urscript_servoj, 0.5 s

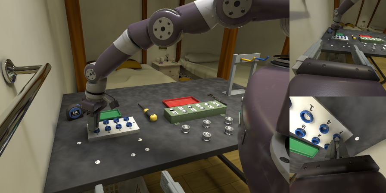R joints -12 83 13 32 0 41 -1, 636 -65 40, 18 4 -98, -22 98 0, 14. L joints 78 36 81 88 -112 -75 151, 264 182 179, 79 -61 -7, -62 -78 -8, 94. Torso joints 807. Camera 151 339 411, 49 -79 -38, -85 -53 0
servoj([-0.2111, 1.4441, 0.2232, 0.5663, -0.0007, 0.7211, -0.0096]) # right
rq_move(218) # right
servoj([1.3608, 0.6296, 1.4222, 1.5399, -1.9554, -1.3152, 2.6390]) # left
rq_move(0) # left
set_torso([0.807])

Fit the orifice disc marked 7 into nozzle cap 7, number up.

servoj([-0.2121, 1.4463, 0.2209, 0.5645, -0.0022, 0.7242, -0.0075]) # right
rq_move(188) # right
